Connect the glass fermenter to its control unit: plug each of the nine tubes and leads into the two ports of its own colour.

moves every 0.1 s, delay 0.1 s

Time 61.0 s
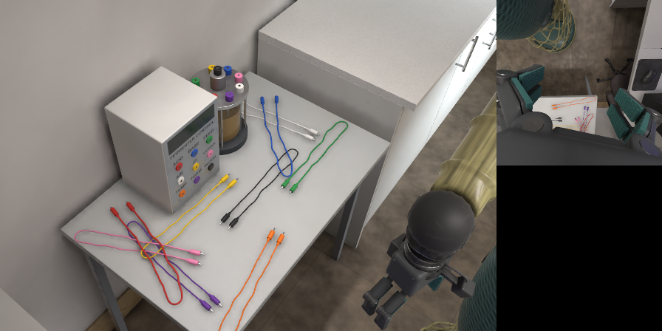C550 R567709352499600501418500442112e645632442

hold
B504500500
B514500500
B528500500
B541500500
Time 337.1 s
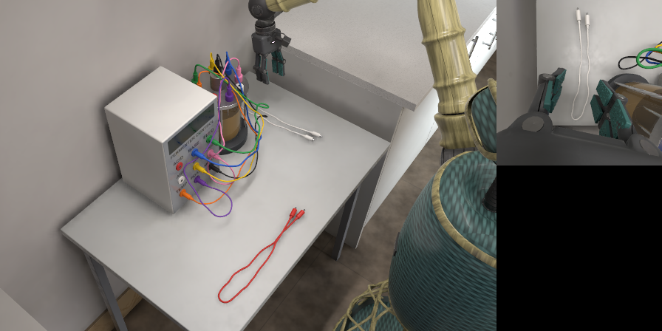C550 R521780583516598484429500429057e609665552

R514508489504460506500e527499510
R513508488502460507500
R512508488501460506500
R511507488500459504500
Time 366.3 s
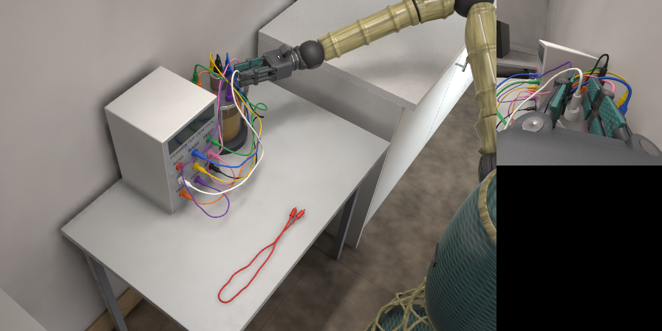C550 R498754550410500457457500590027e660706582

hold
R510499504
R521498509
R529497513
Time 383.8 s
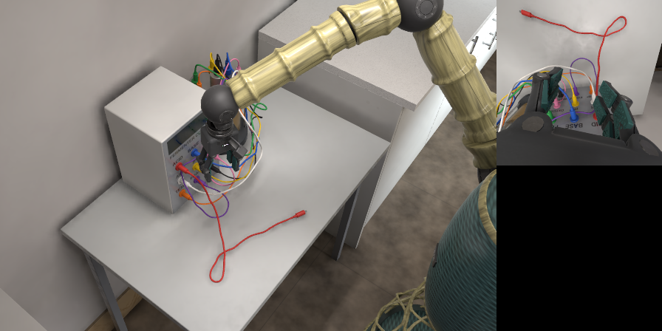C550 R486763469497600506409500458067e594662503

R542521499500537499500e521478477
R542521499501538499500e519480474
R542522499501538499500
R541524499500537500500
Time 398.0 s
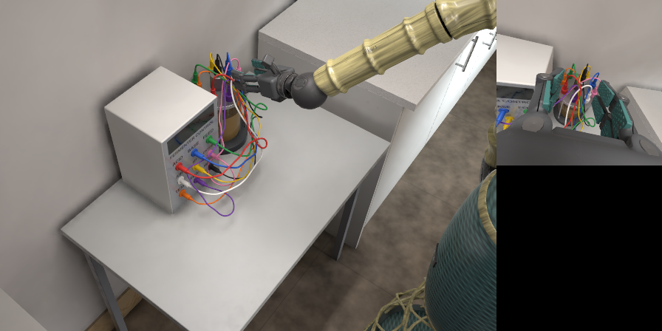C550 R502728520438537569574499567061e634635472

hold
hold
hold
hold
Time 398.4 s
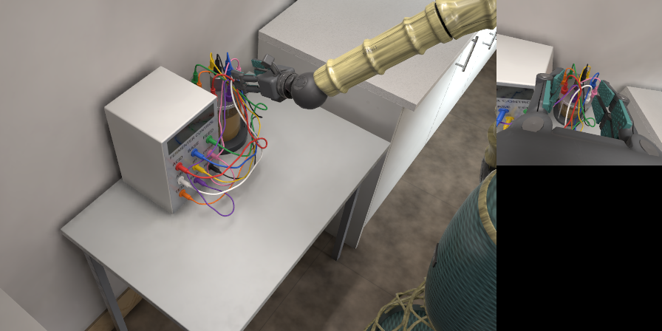C550 R502728520438537569574499567061e634635472

hold
hold
hold
hold
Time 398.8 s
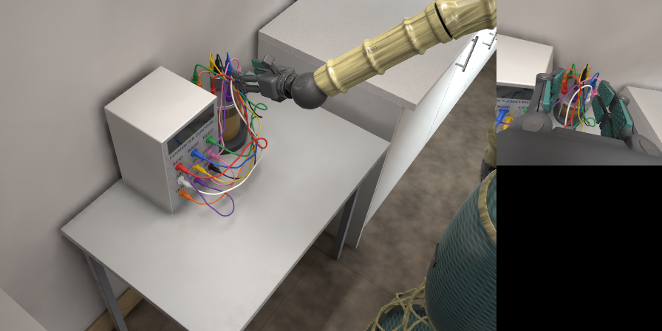C550 R502728520438537569574499567061e634635472

done
